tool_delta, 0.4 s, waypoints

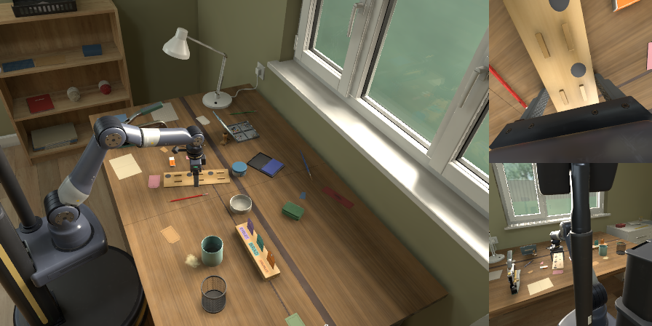R -156 1166 1216, 0 100 -2, -16 1 99, 91. Base. Camera 1929, 4 66 75, 100 -5 0

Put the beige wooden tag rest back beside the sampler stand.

R507493468500500500490 B500500500
